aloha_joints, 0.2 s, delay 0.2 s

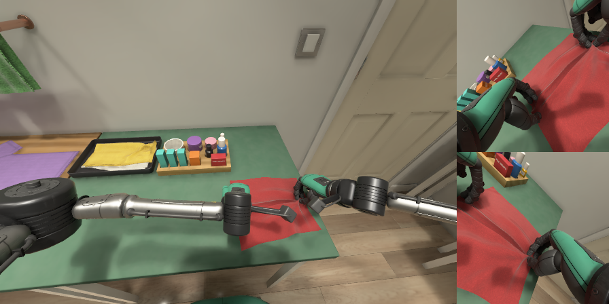R joints 70 89 -94 132 32 -40 59, 406 -274 794, 2 1 -100, 98 19 3, 0, tips 16 43 122, 23 56 124, 5 54 123, -10 43 56, -22 42 51. L joints 71 19 -95 115 23 -88 89, 389 -71 795, 1 0 -100, -99 17 -1, 26, tips 14 -26 124, 23 -67 125, 6 -67 125, -10 -40 66, -22 -39 60. Torso joints 226. Base. Head -5 36. Camera 149 -7 1280, 71 -7 -70, -9 -100 1
[1.242, 0.333, -1.656, 2.009, 0.410, -1.532, 1.546, 0.27, 0.014, -0.026, 0.124, 0.023, -0.067, 0.125, 0.006, -0.067, 0.125, -0.010, -0.040, 0.066, -0.022, -0.039, 0.060, 1.218, 1.551, -1.632, 2.299, 0.561, -0.695, 1.027, 0.00, 0.016, 0.043, 0.122, 0.023, 0.056, 0.124, 0.005, 0.054, 0.123, -0.010, 0.043, 0.056, -0.022, 0.042, 0.051, 0.226, 0.000, 0.000, 0.000, -0.087, 0.630]

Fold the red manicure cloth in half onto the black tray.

[1.242, 0.337, -1.655, 1.994, 0.408, -1.517, 1.538, 0.00, 0.018, -0.056, 0.114, 0.022, -0.052, 0.122, 0.006, -0.054, 0.120, -0.010, -0.040, 0.061, -0.020, -0.039, 0.055, 1.217, 1.548, -1.634, 2.292, 0.559, -0.694, 1.028, 0.00, 0.019, 0.065, 0.111, 0.021, 0.045, 0.120, 0.005, 0.046, 0.119, -0.010, 0.044, 0.056, -0.021, 0.041, 0.052, 0.226, 0.000, 0.000, 0.000, -0.087, 0.628]
